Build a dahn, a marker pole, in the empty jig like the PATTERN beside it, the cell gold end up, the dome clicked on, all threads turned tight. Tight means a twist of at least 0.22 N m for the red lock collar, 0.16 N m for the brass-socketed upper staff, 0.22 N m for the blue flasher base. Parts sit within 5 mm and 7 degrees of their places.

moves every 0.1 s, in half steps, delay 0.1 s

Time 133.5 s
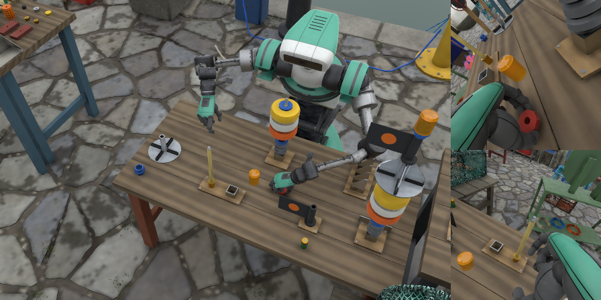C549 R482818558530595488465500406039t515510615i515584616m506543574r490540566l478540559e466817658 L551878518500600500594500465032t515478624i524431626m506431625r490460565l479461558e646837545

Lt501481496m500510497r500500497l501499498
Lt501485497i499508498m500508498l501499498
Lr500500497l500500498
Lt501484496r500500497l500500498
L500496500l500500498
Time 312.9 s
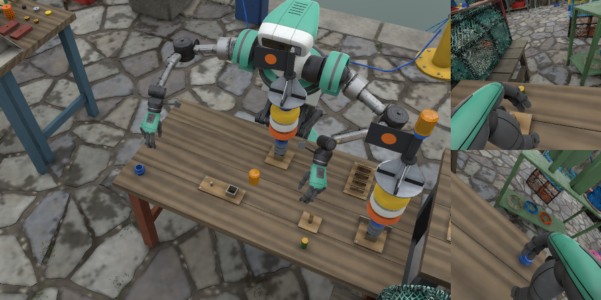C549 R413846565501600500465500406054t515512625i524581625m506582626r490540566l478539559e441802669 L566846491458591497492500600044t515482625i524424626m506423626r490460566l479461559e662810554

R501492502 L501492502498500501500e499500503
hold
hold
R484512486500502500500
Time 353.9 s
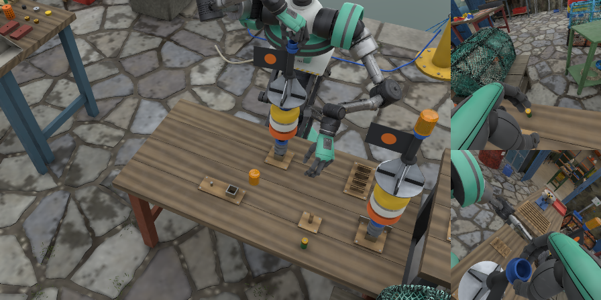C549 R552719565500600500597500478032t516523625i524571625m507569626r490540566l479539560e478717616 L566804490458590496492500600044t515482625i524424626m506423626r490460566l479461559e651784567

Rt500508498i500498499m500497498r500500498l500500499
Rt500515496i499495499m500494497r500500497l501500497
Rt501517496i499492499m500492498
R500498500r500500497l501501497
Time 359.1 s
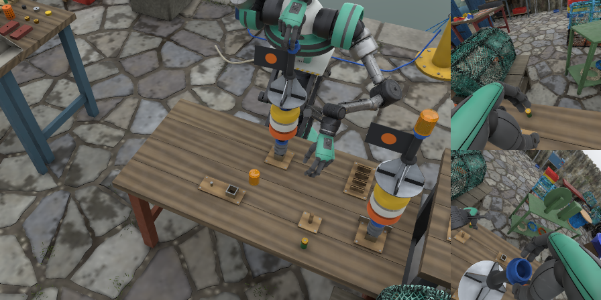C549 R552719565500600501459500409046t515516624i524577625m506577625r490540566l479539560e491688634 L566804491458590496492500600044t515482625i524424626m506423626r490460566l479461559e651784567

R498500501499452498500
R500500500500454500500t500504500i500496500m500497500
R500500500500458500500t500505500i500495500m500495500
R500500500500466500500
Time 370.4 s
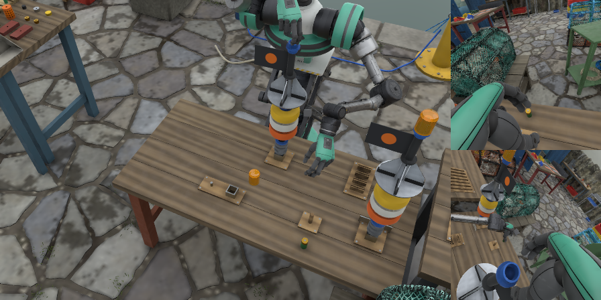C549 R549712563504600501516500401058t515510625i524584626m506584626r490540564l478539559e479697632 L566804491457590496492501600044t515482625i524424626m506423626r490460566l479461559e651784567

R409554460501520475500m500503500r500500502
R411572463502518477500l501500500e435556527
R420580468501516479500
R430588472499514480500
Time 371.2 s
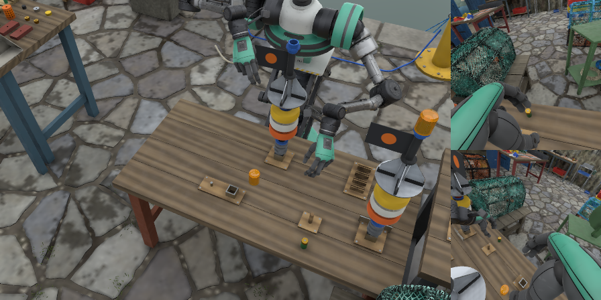C549 R517747548536593497493500400067t514506625i524588626m506588625r490540566l479539559e456723643 L566804491458590496492500600044t515482625i524424626m506423626r490460566l479461559e651784567

R466608476499508489500
R472612478499508489500e487544509
R478612477498508492500
R484612477498508492500
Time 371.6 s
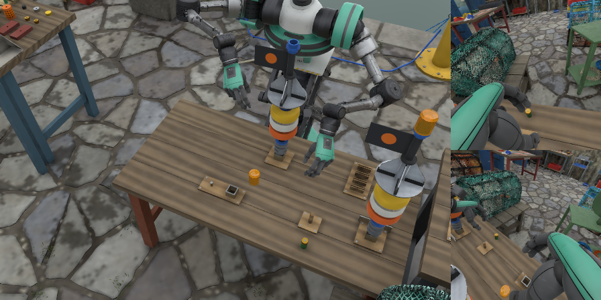C549 R511771543542590495487500401067t514506625i524588626m506588625r490540566l479539559e452734644 L566804491458590496492501600044t515482625i524424626m506423626r490460566l479461559e651783567

R489616477498506492500
R495614476497506495500
R500610478497506495500e506540479
R504600480499504494500e509536478
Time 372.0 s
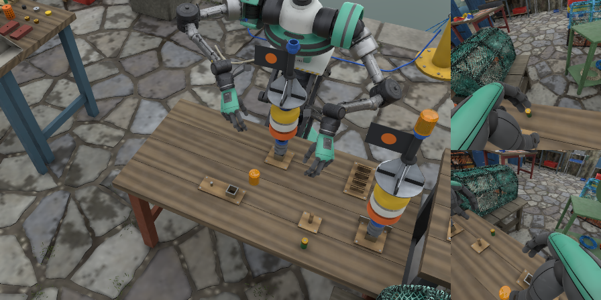C549 R509796538547588492483500401067t514506625i524588626m506588625r490540566l479539559e453744641 L566804491458590496492501600044t515482625i524424626m506423626r490460566l479461559e651784567

R505588482500504496500e511536477
R504564485e511528481
R503546492499502498500e507522488
R500520496
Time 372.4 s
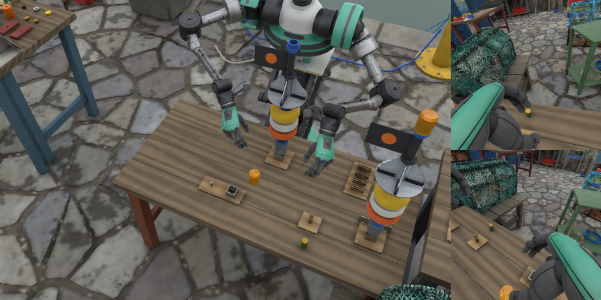C549 R510810534549587492482501402067t514506625i524588626m506588625r490540566l479539559e455750637 L566804491458590496492500600044t515482625i524424626m506423626r490460566l479461559e651784567

hold
hold
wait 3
R502498499
hold
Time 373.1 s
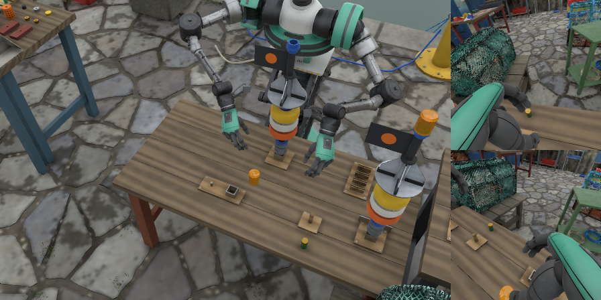C549 R510812534549587491481501402067t514506625i524588626m506588625r490540566l479539559e455751637 L566804491458590496492500600044t515482625i524424626m506423626r490460566l479461559e651784567

R500498500
hold
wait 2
R500506500e499522503 L500506500e494514501
R500520500e496560506 L500522500e488536503
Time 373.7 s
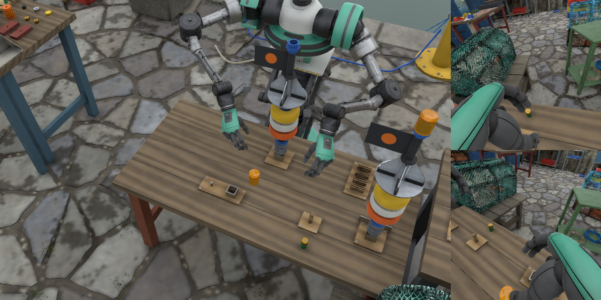C549 R510812534549587491481500402067t514506625i524588626m506588625r490540566l479539559e455752637 L566804491458590496492501600044t515482625i524424626m506423626r490460566l479461559e650785567

R500540500e495590509 L498540501502500499500e486558503
R499552498e496602506 L497550499e486570503
R499558498502500499500e498604505 L499558498e487574504
R500550500e498590505 L500550500e489568501
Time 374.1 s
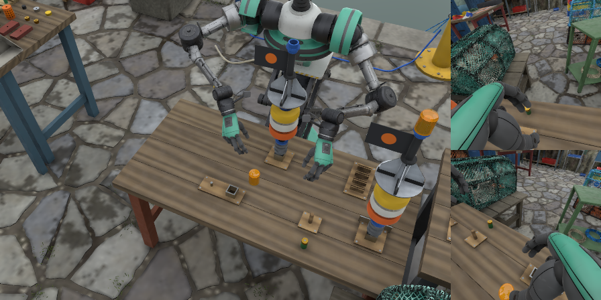C549 R510820534549587491481501402067t514506625i524588626m506588625r490540566l479539559e454768638 L566812491458591497492500600044t515482625i524424626m506423626r490460566l479461559e648795568

R501542502e497580504 L500542500500500500500e490562498
R501538502e496574502 L501538502e492558497
R500538500e498574501 L500538500e492558497
R499536498e498574501 L500536500e491558495
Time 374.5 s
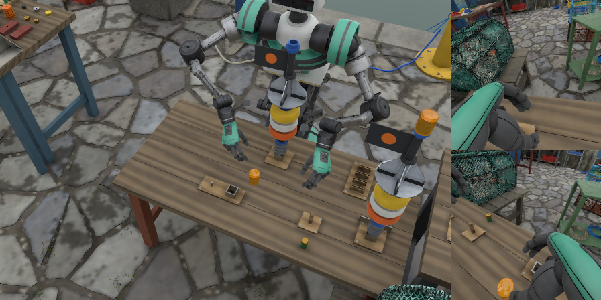C549 R510831534549587492481502402067t514506625i524588626m506588625r490540566l479539559e454786639 L566823491458591497492499600044t515482625i524424626m506423626r490460566l479461559e646809568

R500536500e498578501 L500536500e489562496
R501532502e500580500 L500530500e488564495
R501520502497500499500e502578499 L501516502498500501500e485560492
R500502500e506554499 Le485538496
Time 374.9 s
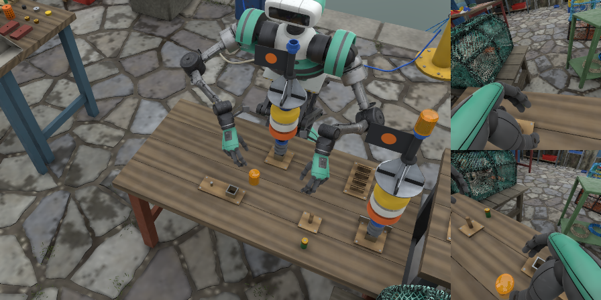C549 R510839534549587492481501402067t514506625i524588626m506588625r490540566l479539559e454807639 L566831491458591497492500600044t515482625i524424626m506423626r490460566l479461559e643825567

R500494500498500501500e506524499 L501494502
hold
hold
hold
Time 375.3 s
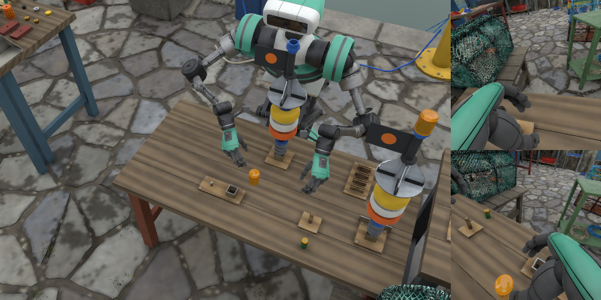C549 R510838534549587490481500402067t514506625i524588626m506588625r490540566l479539559e455810639 L566830491458591496492500600044t515482625i524424626m506423626r490460566l479461559e642827567

L503518479
L508532456
L514546433
L519556415500502500500
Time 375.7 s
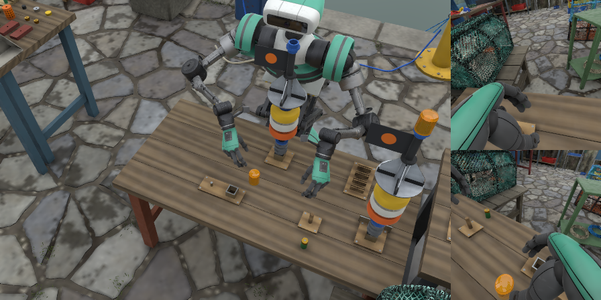C549 R510839534549587490481500402067t514506625i524588626m506588625r490540566l479539559e455810639 L567834486458591497492500600044t515482625i524424626m506423626r490460566l479461559e641827566

L521564405
L523566402
L521562407
L520556414
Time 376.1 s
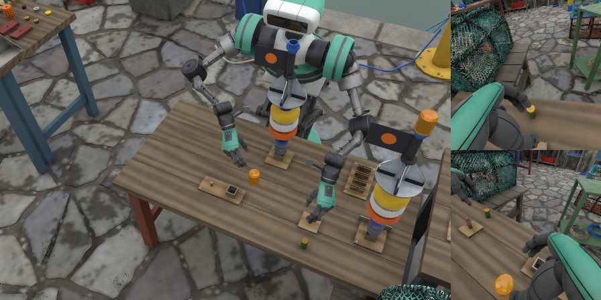C549 R510839534549587491481500402067t514506625i524588626m506588625r490540566l479539559e455810639 L571847467458591498493499600044t515482625i524424626m506423626r490460566l479461559e636825561

L516544432
L510532453
L506516475
hold
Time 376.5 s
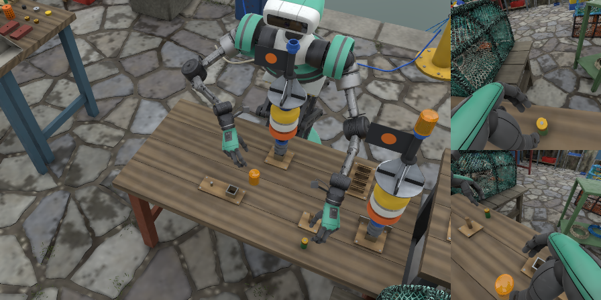C549 R510839534549587491481500402067t514506625i524588626m506588625r490540566l479539559e455810639 L575857452458591498493499600044t515482625i524424626m506423626r490460566l479461559e628821555

hold
hold
L491520504
L482540509t500496500i500503500m500504500
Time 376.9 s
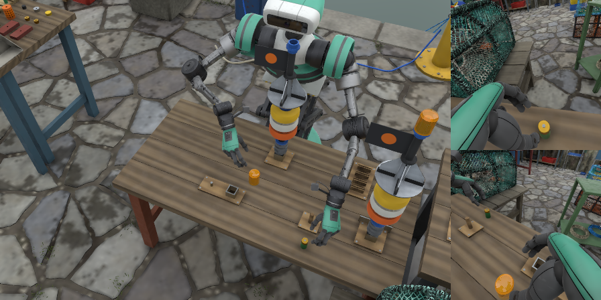C549 R510839534549587491481500402067t514506625i524588626m506588625r490540566l479539559e455810639 L575858451458591497493500600044t515482625i524424626m506423626r490460566l479461559e627821555

L475552508t500494500i500506500m500506500
L477550502m500506500
L480542501t500495500i500506500m500507500
L487530500t500495500i500506500m500507500
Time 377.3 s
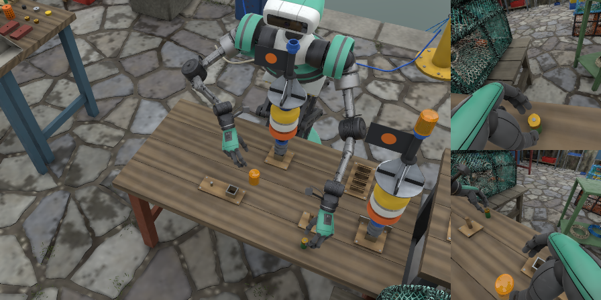C549 R510839534549587491481500402067t514506625i524588626m506588625r490540566l479539559e455810639 L570869453458591497493500600033t515477625i524429626m506429626r490460566l479461559e622823556

L491516500t500495500i500506500m500507500
Lt500495500i500506500m500507500
Lt500494500i500506500m500507499
Lt500499500i500506500m500501499
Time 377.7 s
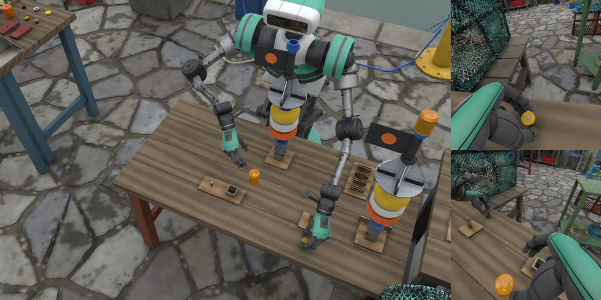C549 R510839534549587491481500402067t514506625i524588626m506588625r490540566l479539559e455810639 L568872453458591497493500600022t515473625i524436626m506436627r490460566l479461559e621823556

Lt500496499i500502500m500503499
Lt501490498i499503499m500505498r500500499
Lt501484496i499505498m500508497r500500497l500500497
Lt501486496l501500497
